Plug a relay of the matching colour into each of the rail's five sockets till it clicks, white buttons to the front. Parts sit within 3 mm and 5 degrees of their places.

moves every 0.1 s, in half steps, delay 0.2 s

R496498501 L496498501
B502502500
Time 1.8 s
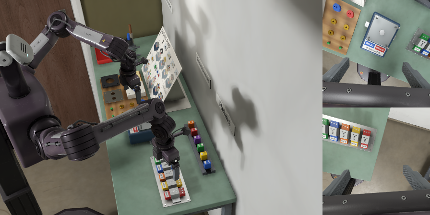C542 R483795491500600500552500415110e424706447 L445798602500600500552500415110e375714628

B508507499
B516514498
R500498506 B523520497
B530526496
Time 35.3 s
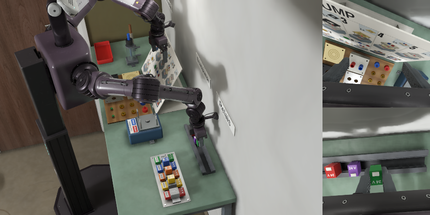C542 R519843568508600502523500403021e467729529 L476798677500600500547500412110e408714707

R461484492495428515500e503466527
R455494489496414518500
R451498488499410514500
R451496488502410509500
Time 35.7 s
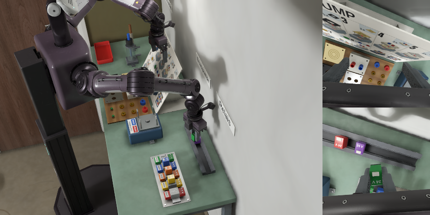C542 R512835566498600500563501422021e464721529 L476798677500600500547500412110e408714707

R453496488505408505500
R455498491506408501500
R455498491506410501500e486472509
R455498491506410501500e487470514
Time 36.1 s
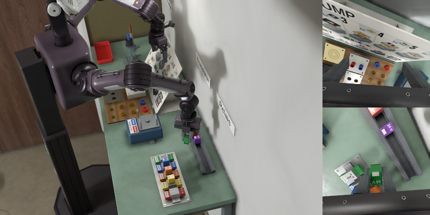C542 R502835563492600499598507481021e461715531 L476798677500600500547500412110e408714707

R455498491508408502500e485472511
R455498489508408502500e483488492
R455498489508410502500e484490491
R453498488506410501500e486492491
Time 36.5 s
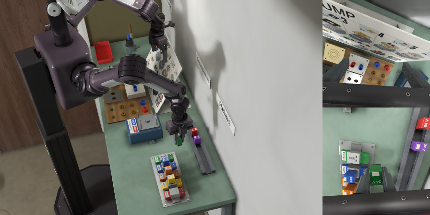C542 R492835561492600499583507556021e456708531 L476798677500600500547500412110e408714707

R455496489506408501500e484492489
R455498491508408502500e483498484
R457498491506412501500e484496487
R461498492506420501500e486492497
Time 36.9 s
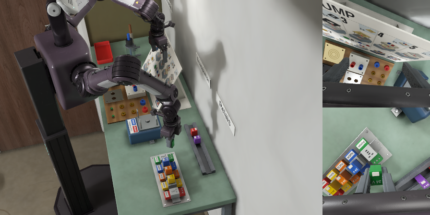C542 R484835559492600499536504593021e453706529 L476798677500600500547500412110e408714707

R471498492504438501500e489496494
R480498496504460501500e493508484
R488498500502482500500e498510487
hold
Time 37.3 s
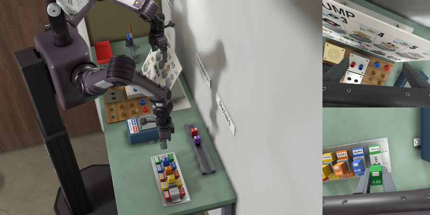C542 R476835557492600498484500599021e448705527 L476798677500600500547500412110e408715707

hold
R498496500500500500500
hold
hold
R498510500
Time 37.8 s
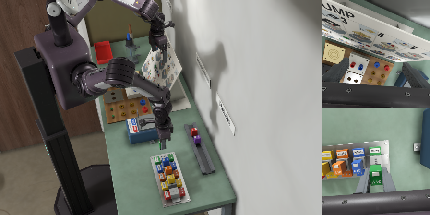C542 R476835557492600499479500598021e448706525 L476798677500600500547500412110e408714707

R498524500
R498538500
R498548500498498500500
R498546502
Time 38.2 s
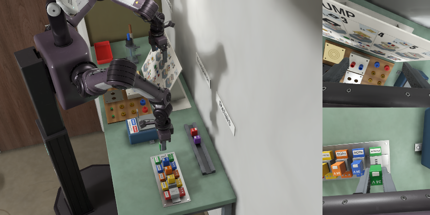C542 R476839557492600499479500598021e451710525 L476798677500600500547500412110e408714707

R498538502
R498528502
R496522499
R498524500
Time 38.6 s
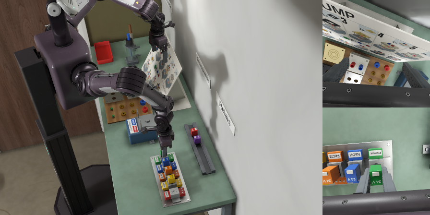C542 R476848557492600498478501598021e456716524 L476798677500600500547500412110e408714707

R498532500
R498534500502500500500
R498530500
R498522500
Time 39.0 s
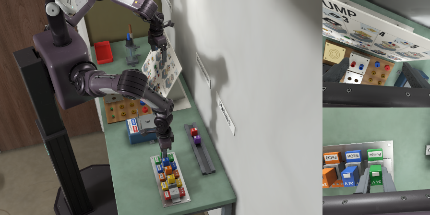C542 R476851557493600497478501598021e458719523 L475798678500600500547500412110e409714707

R498512498
R498502500
R498492500
R498490500
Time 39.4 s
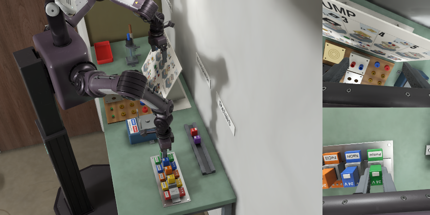C542 R476851557493600498478500598021e457719523 L476798677500600500547500412110e409715707

hold
hold
hold
R496498501
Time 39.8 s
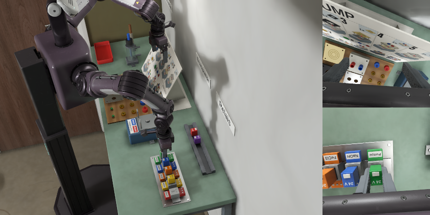C542 R476851557492600498478500598021e457718523 L476798677500600500547500412110e408714707

hold
hold
hold
R496498499500500500510
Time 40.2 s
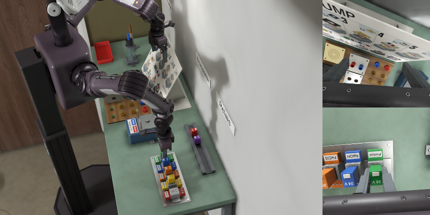C542 R476851557492600498478500598021e457719523 L476798677500600500547500412110e408714707

R496498499500500500508
hold
hold
R498496502500500500508
R500478500
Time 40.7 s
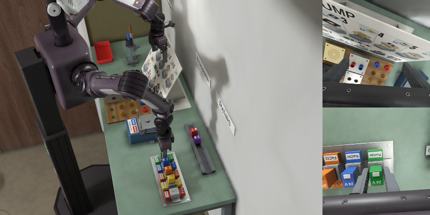C542 R476851557492600498478500598029e457718523 L476798677500600500547500412110e408714707

R500456500
R500448502500502500500
R499452504498508500500
R506468509498526500500
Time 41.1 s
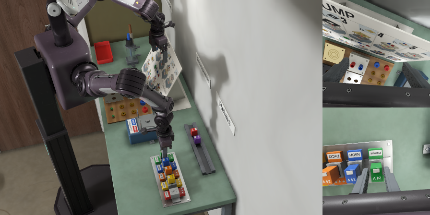C542 R476846557492600498478500598037e454715523 L476798677500600500547500412110e408714707

R518486520496548499500
R527498528494568499500e524528501
R532500533494584499500e530532504
R534498535492590498500
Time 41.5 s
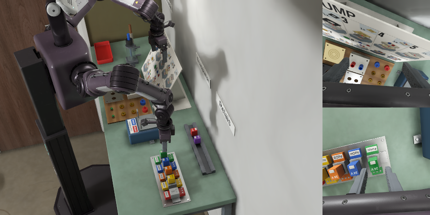C542 R478839559492600498498502600037e452712523 L476798677500600500547500412110e408714707

R533498537492590498500
R533498537492592498500
R533498537492592498500
R533498537493592496500
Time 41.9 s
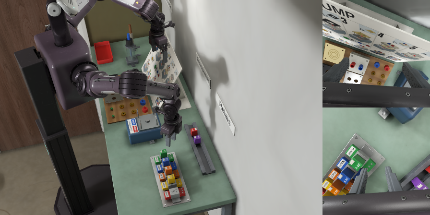C542 R486839567492600498560507580037e458719524 L476798677500600500547500412110e408714707

R533498537493592496500
R533498537492590498500
R534498535492590498500
R535498538495592497500
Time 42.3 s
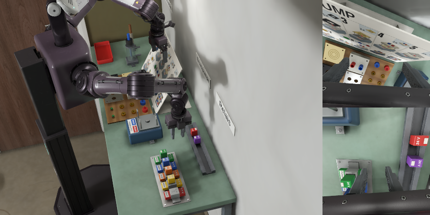C542 R494839575492600498597508522037e464723529 L476798677500600500547500412110e408714707

R535498538495592495500
R534498535495592493500
R536498536498592489500
R536498536501590484500
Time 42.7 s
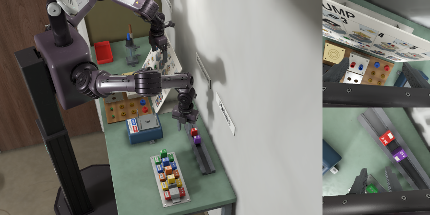C542 R502839583492600498589506454037e470726535 L476798677500600500547500412110e408714707

R536498536504584482500
R527498528505566487500e508496520
R517498518504544491500e506490522
R508496510503522495500
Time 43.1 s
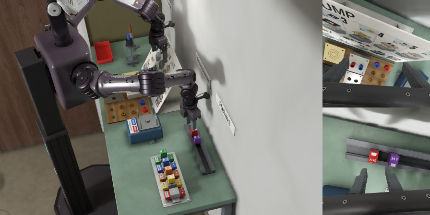C542 R511839591502600501541500409037e473729538 L476798677500600500547500412110e408714707

hold
hold
hold
hold
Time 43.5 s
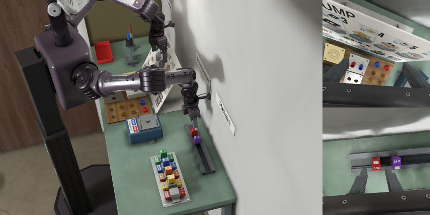C542 R514839593507600502521501402037e473728540 L476798677500600500547500412110e408714707

hold
R496498501
hold
R496498501
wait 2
R498512502498500498500
R498530502498500498492
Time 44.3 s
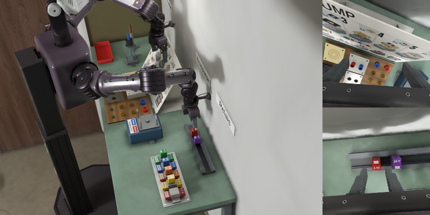C542 R513839593507600502522501402037e473728540 L476798677500600500547500412110e408714707

R498552500
R498566500
R496558499
R498538502e513514525
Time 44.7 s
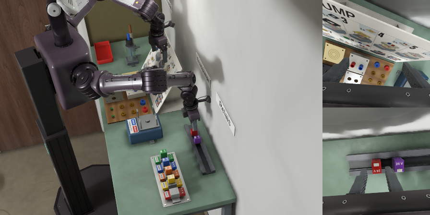C542 R513846594508600502522500402037e475731543 L476798677500600500547500412110e408714707

R498516502e508502520
R498502500498500498471
hold
R496498499500502500500
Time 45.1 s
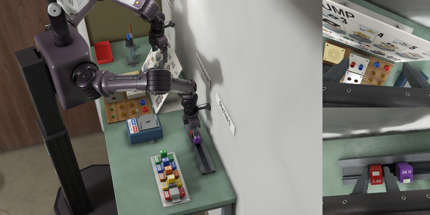C542 R514856594508600502522500402029e478734547 L476798677500600500547500412110e408714707

hold
R498494500500500500500
R498476500
R498452502
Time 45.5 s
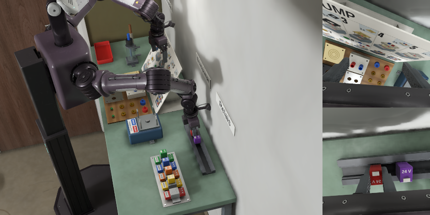C542 R513856594508600501521500402021e478734547 L476798677500600500547500412110e408714707

R496420499500496500500
R493404493500490500500
R488424471498470500500
R482458449494448499500
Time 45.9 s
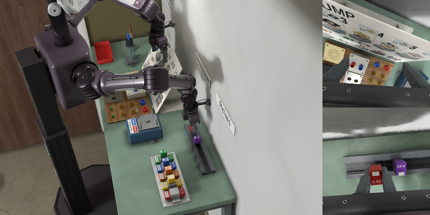C542 R513846593508600501522499403021e475729543 L476798677500600500547500412110e408714707

R478482430494428499500
R474494419492416498500
R473498415492410498500
R471498414492408498500
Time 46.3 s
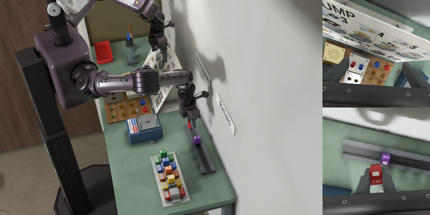C542 R510835583508600502556497417021e467724532 L476798677500600500547500412110e408714707

R471498414492408498500e450494453
R472498415490408498500e453478470
R472496415490408498500e454462485
R471496414492408498500e458452497
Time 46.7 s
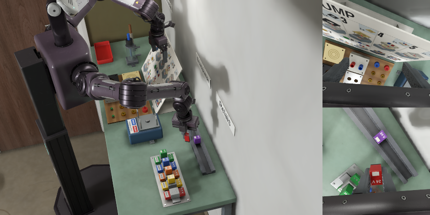C542 R505835564508600503596493472021e455724518 L476798677500600500547500412110e408714707

R469498412492408498500e464448507
R469500412492408498500e472452515
R471498412492410498500e480458520
R471498412492410500500e487464522
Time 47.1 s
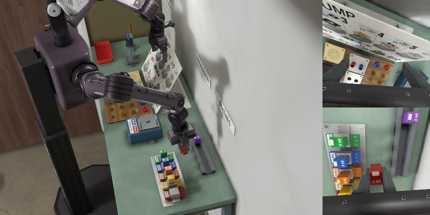C542 R499835546508600502591492540021e445714516 L476798677500600500547500412110e408714707

R469498414493408505500e501472525
R468498416494408511500e515480528
R468498416495410515500e527490530
R471498423497418516500e533498529
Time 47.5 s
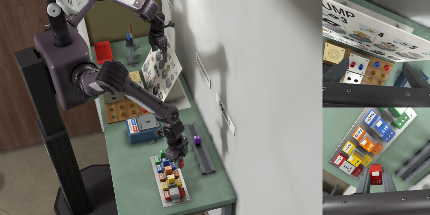C542 R493835526505600502545496589021e441705521 L476798677500600500547500412110e408714707

R477498442500438512500
R484496466500460508500
R491496484499480504500
hold
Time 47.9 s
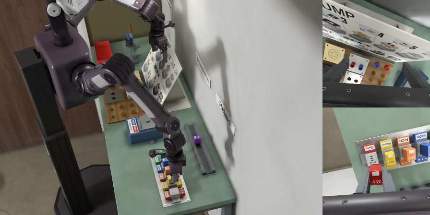C542 R487835509493600500484499599021e447703528 L476798677500600500547500412110e408714707

hold
R498498502
R498500502
R496512501
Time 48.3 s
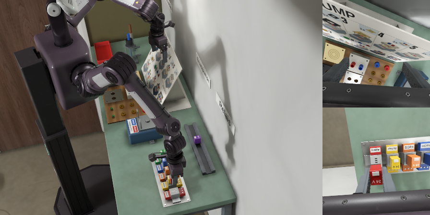C542 R487835508492600499479500598021e447703528 L476798677500600500547500412110e408714707

R496524499
R496540499
R496550501
R496550501
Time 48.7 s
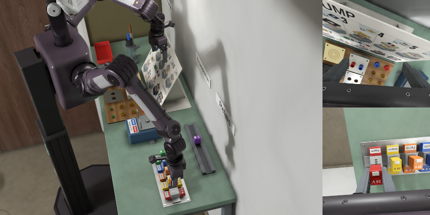C542 R487839508492600499479500598021e449705527 L476798677500600500547500412110e408714707

R498540502
R498530502
R496522501
R496528501
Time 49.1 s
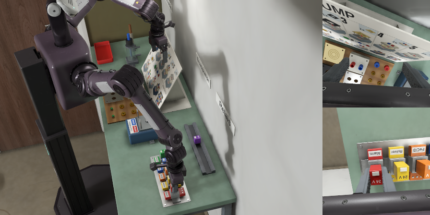C542 R487849508492600499479499598021e453713523 L476798677500600500547500412110e408714707

R496538501
R496540501
R496540501
R496528501
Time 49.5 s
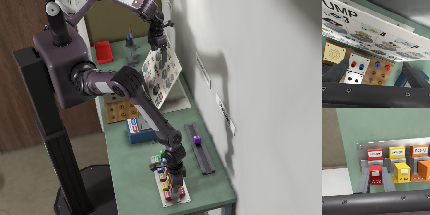C542 R487850508493600498479501598021e454715522 L475798678500600500547500412110e409714707

R496518499
R496508501
R496498501
R496496501
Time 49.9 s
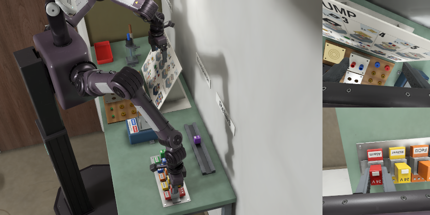C542 R487850508492600498479500598021e454716522 L476798678500600500547500412110e409715707

hold
hold
hold
R498496502500500500510
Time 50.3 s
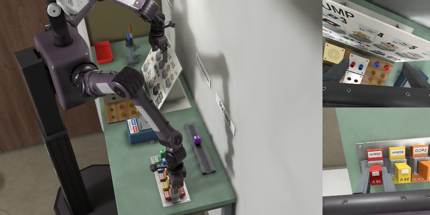C542 R487850508492600499479500598021e453715522 L476798677500600500547500412110e408714707

R498496502500500500508
hold
hold
R496494501500500500506
R496476499
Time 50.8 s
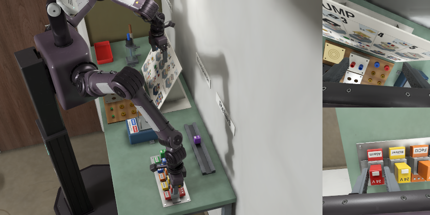C542 R487850508492600498479500598031e453714522 L476798677500600500547500412110e408714707

R498452500
R500416500
R497388504500500498500
R498380502502500492500e424436511
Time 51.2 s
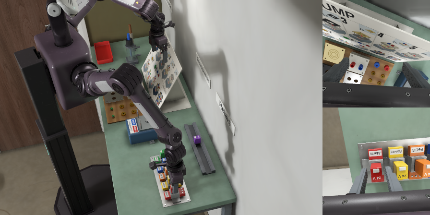C542 R487845508492600498479500598037e451710524 L476798677500600500547500412110e408714707

R498392502502500490500e411456488
R498428500502500492500e434480484
R498464498501500494500e466494489
R500488500e487500493
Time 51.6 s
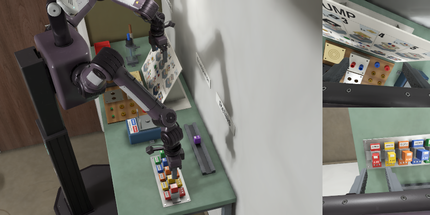C542 R487819508498600499479500598037e432695526 L476798677500600500547500412110e408714707

hold
hold
hold
hold
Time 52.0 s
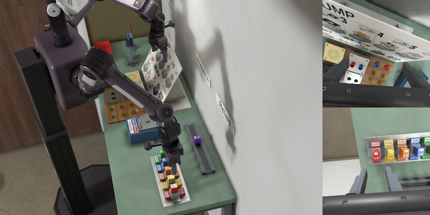C542 R487816508500600500479500598037e430695525 L476798677500600500547500412110e408715707

hold
hold
hold
hold
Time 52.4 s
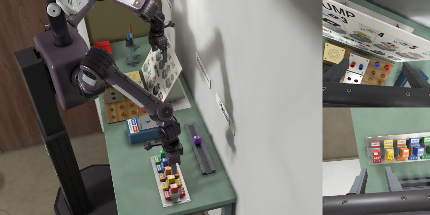C542 R487816508500600500479500598037e430695525 L476798677500600500547500412110e408715707

hold
hold
hold
hold
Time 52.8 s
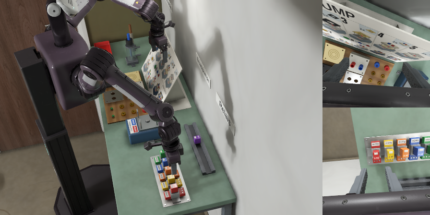C542 R487816508500600500479500598037e430695525 L476798677500600500547500412110e408715707

hold
hold
hold
hold
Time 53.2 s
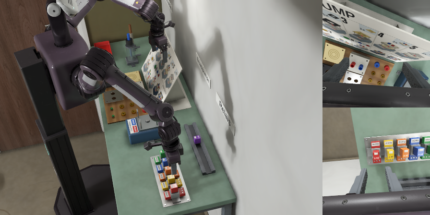C542 R487816508500600500479500598037e430695525 L476798677500600500547500412110e408715707

done
